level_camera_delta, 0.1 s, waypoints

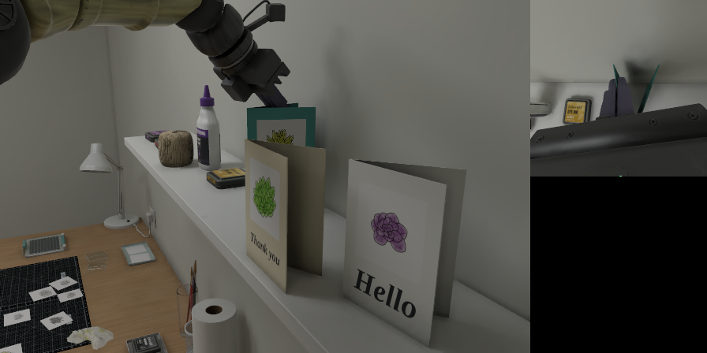R 30 106 742, 55 72 43, 61 0 -79, 1. Camera 1604, 0 27 96, 100 0 0

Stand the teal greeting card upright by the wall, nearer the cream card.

R517500469500535499503
